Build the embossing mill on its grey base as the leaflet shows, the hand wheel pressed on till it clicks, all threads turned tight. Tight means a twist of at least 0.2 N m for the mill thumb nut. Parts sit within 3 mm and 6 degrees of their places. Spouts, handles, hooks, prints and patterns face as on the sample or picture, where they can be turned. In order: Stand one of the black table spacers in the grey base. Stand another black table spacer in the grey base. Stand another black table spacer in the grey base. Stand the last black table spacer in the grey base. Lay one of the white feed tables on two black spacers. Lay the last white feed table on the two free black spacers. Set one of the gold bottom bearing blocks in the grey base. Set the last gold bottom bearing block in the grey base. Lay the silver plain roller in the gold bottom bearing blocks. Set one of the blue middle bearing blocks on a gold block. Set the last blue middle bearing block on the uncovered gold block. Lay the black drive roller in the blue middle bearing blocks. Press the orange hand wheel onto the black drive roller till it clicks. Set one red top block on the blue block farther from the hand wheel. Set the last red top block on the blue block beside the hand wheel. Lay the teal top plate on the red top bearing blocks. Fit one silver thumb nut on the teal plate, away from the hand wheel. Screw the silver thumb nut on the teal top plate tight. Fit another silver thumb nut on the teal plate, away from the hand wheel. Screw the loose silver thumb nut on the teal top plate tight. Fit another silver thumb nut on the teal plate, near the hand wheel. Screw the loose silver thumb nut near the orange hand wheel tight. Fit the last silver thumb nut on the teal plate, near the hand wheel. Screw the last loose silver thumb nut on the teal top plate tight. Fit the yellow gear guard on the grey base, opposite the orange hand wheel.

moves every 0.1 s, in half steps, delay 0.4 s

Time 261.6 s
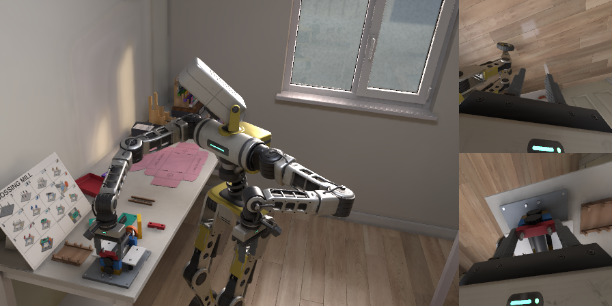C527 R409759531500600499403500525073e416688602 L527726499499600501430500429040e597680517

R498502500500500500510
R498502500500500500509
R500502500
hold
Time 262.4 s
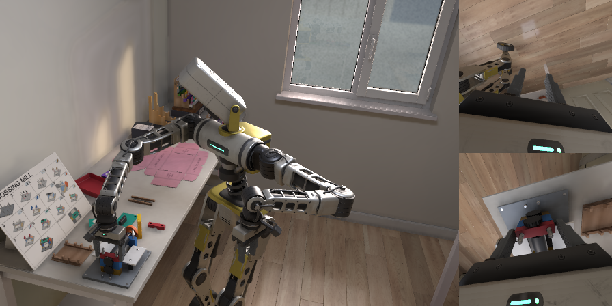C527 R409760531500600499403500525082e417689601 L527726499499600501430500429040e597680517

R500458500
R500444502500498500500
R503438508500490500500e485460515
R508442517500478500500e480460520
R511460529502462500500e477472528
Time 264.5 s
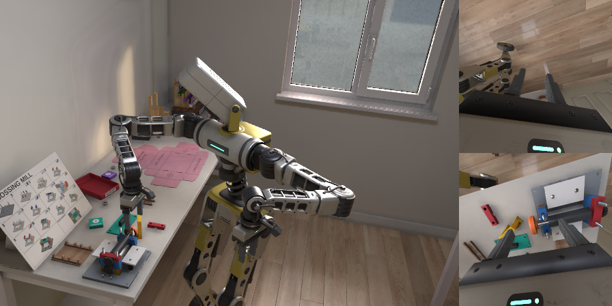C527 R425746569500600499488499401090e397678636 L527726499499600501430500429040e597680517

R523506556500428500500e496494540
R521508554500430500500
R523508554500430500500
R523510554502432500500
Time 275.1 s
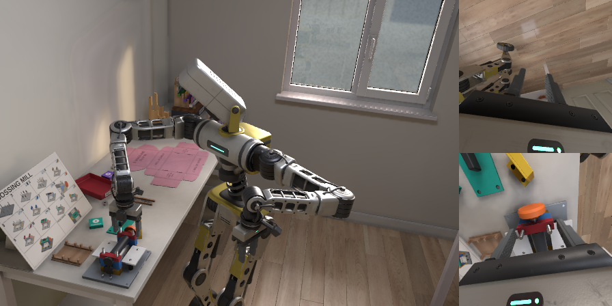C527 R417756562500600501597500477082e399681629 L527726499499600501430500429040e597681516

R470506585500502500460e490496587
R467510589500500500460e495496592 Le500500500
R467514591500500500484
R467516591
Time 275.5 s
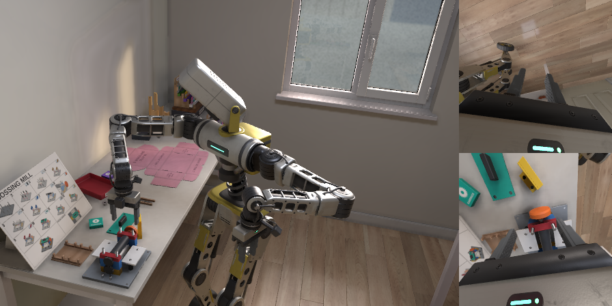C527 R414747570500600501597500476082e397678638 L527726499499600501430500429040e597681516

R472520580
R478530566
R484540545
R489548527500502500500
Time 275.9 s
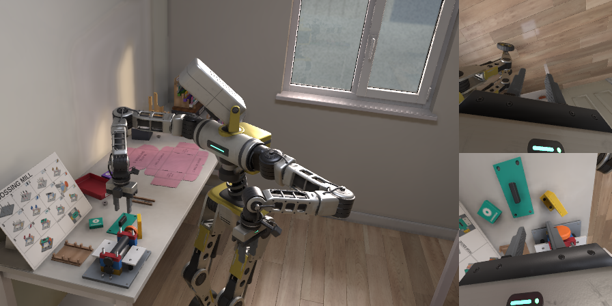C527 R406750592500600500597500476036e397678664 L527726499499600501430500429040e597681517

R495550514
R500546504
R500534498
R500520498
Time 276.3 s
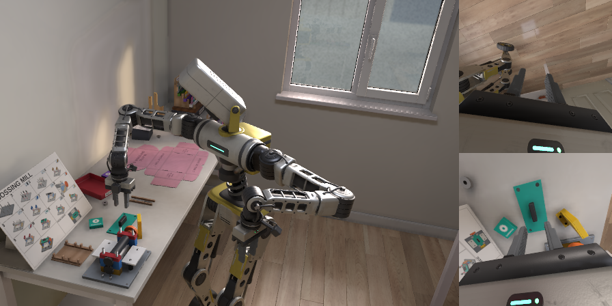C527 R402757605500600500597500476036e399682674 L527726499499600501430500429040e597681517

R500508500
R500502500
hold
hold
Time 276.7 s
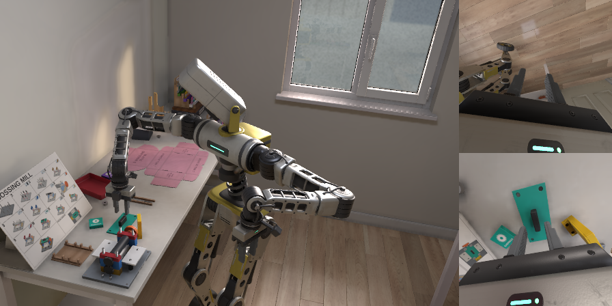C527 R401766606500600500597500475036e399684673 L527726499499600501430500429040e597681516

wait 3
R500504500
R502510500
R502520500e497498490
R502528502e497502488
R500532500500498500500
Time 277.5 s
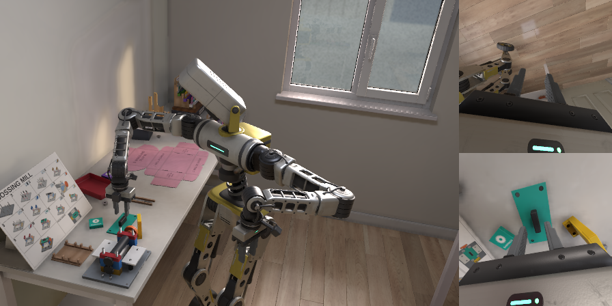C527 R401767606500600500597500475036e399684673 L527726499499600501430500429040e597681516

R500534502
R500526500
R500516500
R500506500
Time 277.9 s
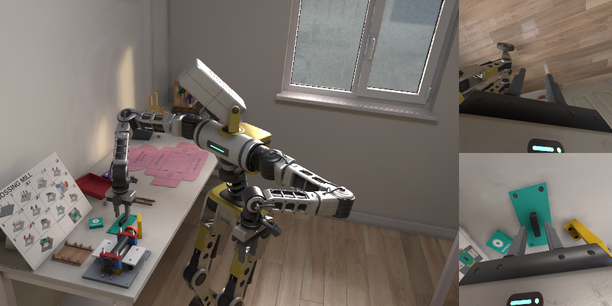C527 R402772606500600500597500475036e398685671 L527726499499600501430500429040e597681516

hold
hold
R500500500500500500464
hold
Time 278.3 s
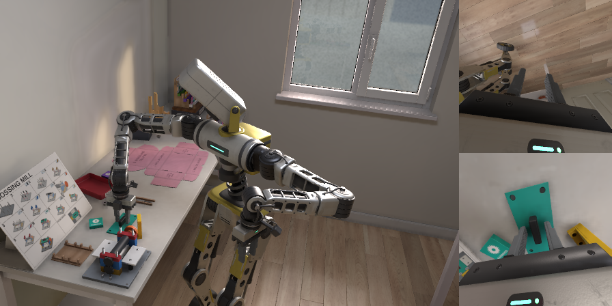C527 R402777606500600500597500476036e398687669 L527726499499600501430500429040e597681516

hold
hold
hold
hold
R500490500
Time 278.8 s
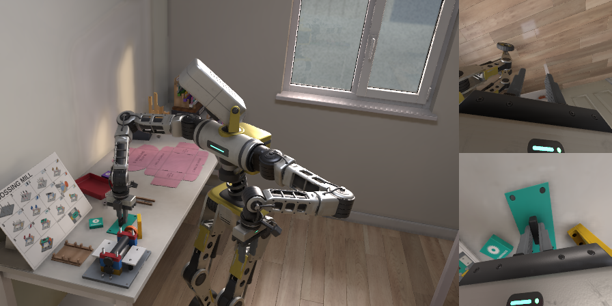C527 R402777606500600500597500476013e398687669 L527726499499600501430500429040e597681516

R500478500
R500456500
R500438498
R500422498
R500414498
R500414496
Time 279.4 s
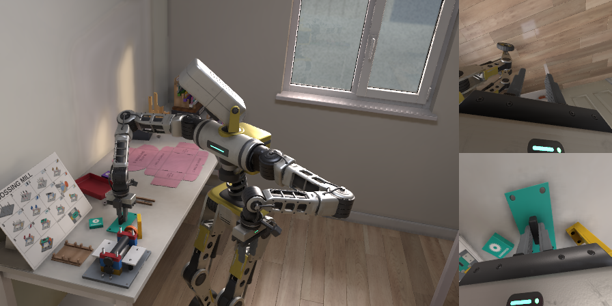C527 R402772606500600500597500476013e398685671 L527726499499600501430500429040e597681516

R503422490
R507436471e494474477
R509454449
R513474425
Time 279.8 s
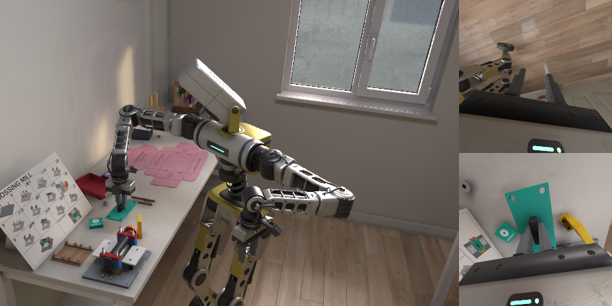C527 R402754606500600500597500476013e399680675 L527726499499600501430500429040e597681516

R517488407
R520494399
R520496395e500490394
R520498395
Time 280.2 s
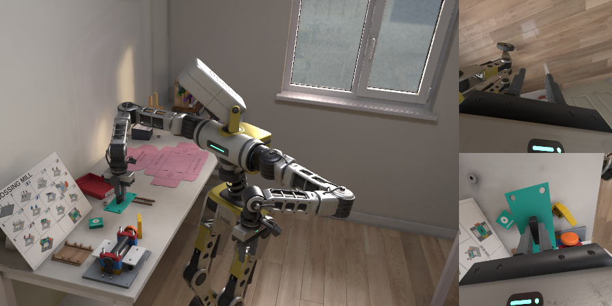C527 R404743595500600500597500476013e397676666 L527726499499600501430500429040e597681516

R520498395
R520498397498498500500
R519502405
R515508423
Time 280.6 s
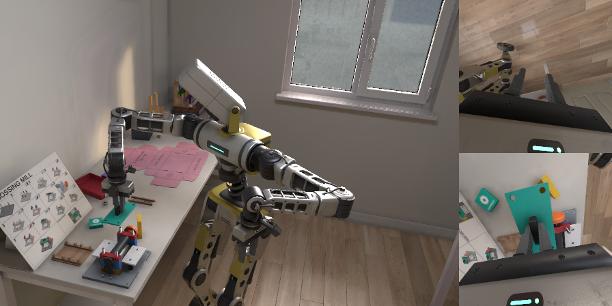C527 R408742572500600501597500475013e397674642 L527726499499600501430500429040e596682516

R510512443
R503512466
R501510486e508498483
R500508496e502496496
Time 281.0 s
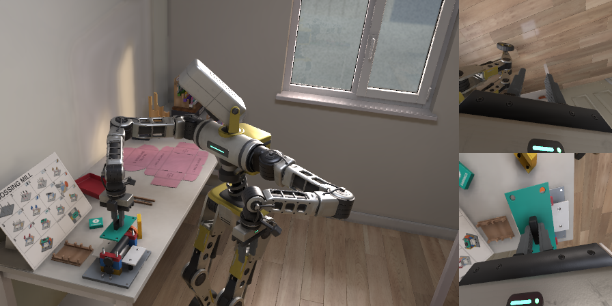C527 R412743553501600500597499476013e401676626 L527726499499600501430500429040e596682516

hold
hold
hold
hold
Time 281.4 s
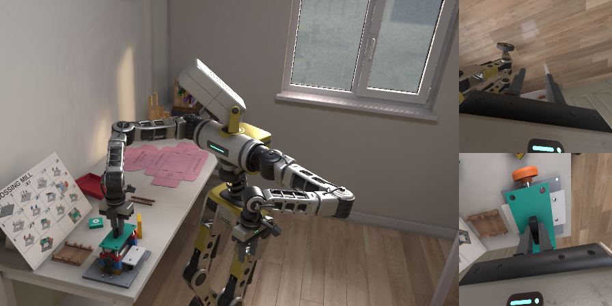C527 R413745547500600500597500476013e404678617 L527725499499600501430500429040e596681516

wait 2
R500502502
R500506502502500502500
R500512502
R500512500
R500512500
R500510500
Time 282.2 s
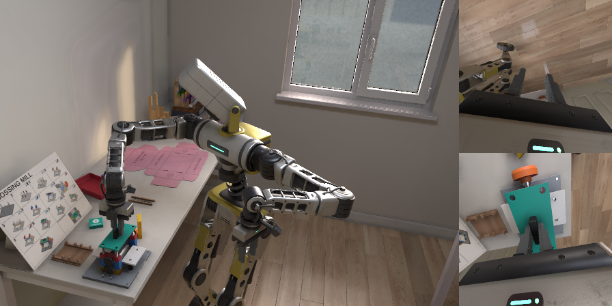C527 R413746547500600500597500476013e404678617 L527726499499600501430500429040e597681516

hold
hold
hold
R500502500
